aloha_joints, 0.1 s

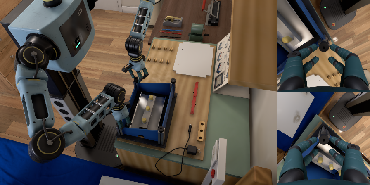R joints 52 58 -89 129 -126 79 123, 306 -175 923, 0 0 -100, -67 74 0, 32, tips 18 -24 131, 19 24 131, -19 22 131, -19 -23 131. L joints 87 35 -125 125 -115 62 -116, 305 108 923, 0 0 -100, -84 55 0, 31, tips 19 23 131, 19 -23 131, -19 -21 130, -19 21 130. Torso joints 836. Base. Camera 588 -615 1793, -23 56 -79, 96 27 -9
[1.527, 0.603, -2.184, 2.173, -2.004, 1.083, -2.026, 0.27, 0.019, 0.023, 0.131, 0.019, -0.023, 0.131, -0.019, -0.021, 0.130, -0.019, 0.021, 0.130, 0.903, 1.009, -1.559, 2.250, -2.206, 1.377, 2.141, 0.29, 0.018, -0.024, 0.131, 0.019, 0.024, 0.131, -0.019, 0.022, 0.131, -0.019, -0.023, 0.131, 0.836, 0.000, 0.000, 0.000]

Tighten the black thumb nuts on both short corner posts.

[1.435, 0.661, -2.106, 2.207, -2.059, 1.161, -1.409, 0.29, 0.019, 0.024, 0.131, 0.019, -0.023, 0.131, -0.019, -0.024, 0.131, -0.019, 0.024, 0.131, 0.997, 0.999, -1.675, 2.280, -2.204, 1.350, 1.563, 0.29, 0.018, -0.024, 0.131, 0.019, 0.024, 0.131, -0.019, 0.023, 0.131, -0.019, -0.023, 0.131, 0.835, 0.000, 0.000, 0.000]
